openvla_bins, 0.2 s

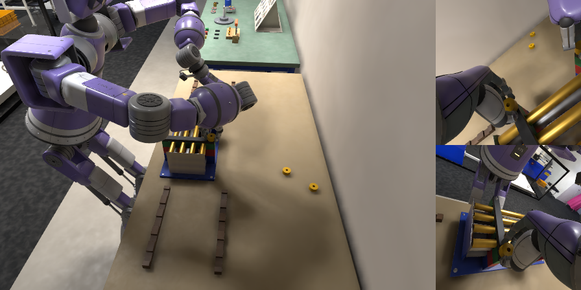R -22 -29 975, 0 74 68, -81 -39 43, 20, tips 13 29 124, 25 63 125, 7 65 125, -10 41 61. L -7 -151 1107, 0 73 69, -98 -14 14, 21, tips 16 -28 124, 24 -63 125, 6 -64 125, -10 -40 63. Base. Camera 784, 0 -73 -68

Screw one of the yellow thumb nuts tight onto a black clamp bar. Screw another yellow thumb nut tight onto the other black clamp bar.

128 128 128 129 145 144 15 129 128 128 128 128 128 128 128 128 128 128 127 127 128 128 127 146 143 17 128 128 128 128 128 128 128 128 128 128 128 127 128 128 128
